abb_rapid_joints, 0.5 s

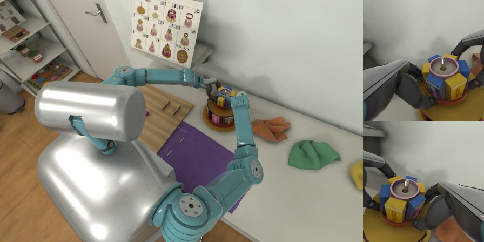R joints 59 10 -52 66 33 -58 56, 640 -24 136, 0 41 -91, 100 -8 -3, 54, tips 12 12 124, 20 83 125, 4 80 125. L joints 76 26 -87 72 51 -43 75, 637 80 134, 2 -42 -91, -99 -11 3, 54, tips 15 -12 124, 21 -81 125, 4 -82 125. Torso joints 341. Base. Camera 36 -333 990, 35 44 -83, 65 -75 -12
T_ROB_R: MoveAbsJ [59.0,10.4,-52.3,66.2,33.0,-57.7,55.6], vmax, fine, tool0;
T_ROB_R: g_MoveTo 54.3;
T_ROB_R: Set_thumb [12.0,12.0,124.0];
T_ROB_R: Set_index [19.6,83.2,125.1];
T_ROB_R: Set_middle [4.2,79.5,125.3];
T_ROB_L: MoveAbsJ [75.9,25.9,-86.6,72.5,51.0,-42.8,74.8], vmax, fine, tool0;
T_ROB_L: g_MoveTo 54.2;
T_ROB_L: Set_thumb [15.2,-12.3,124.3];
T_ROB_L: Set_index [21.2,-81.3,125.3];
T_ROB_L: Set_middle [4.3,-81.6,125.0];
Set_torso [341.2];
Set_base [0.0,0.0,0.0];

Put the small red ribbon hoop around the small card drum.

T_ROB_R: MoveAbsJ [58.3,10.7,-52.5,67.9,31.7,-57.2,56.5], vmax, fine, tool0;
T_ROB_R: g_MoveTo 53.3;
T_ROB_R: Set_thumb [16.8,13.5,124.8];
T_ROB_R: Set_index [20.6,81.1,125.1];
T_ROB_R: Set_middle [4.2,80.5,125.3];
T_ROB_L: MoveAbsJ [75.2,26.2,-86.3,74.1,48.4,-42.2,77.2], vmax, fine, tool0;
T_ROB_L: g_MoveTo 39.5;
T_ROB_L: Set_thumb [19.4,-17.0,123.9];
T_ROB_L: Set_index [21.6,-75.8,124.6];
T_ROB_L: Set_middle [4.3,-81.3,125.2];
Set_base [-0.1,0.2,0.0];
